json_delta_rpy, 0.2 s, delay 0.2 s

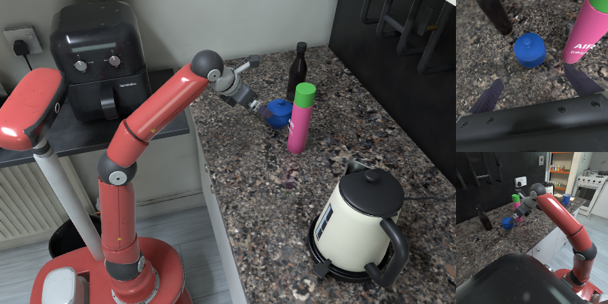R 526 157 1035, 62 20 -76, 31 -95 0, 110. Camera 259 -597 1660, 16 67 -72, 97 -25 -1

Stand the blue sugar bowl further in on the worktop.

{"done": true}
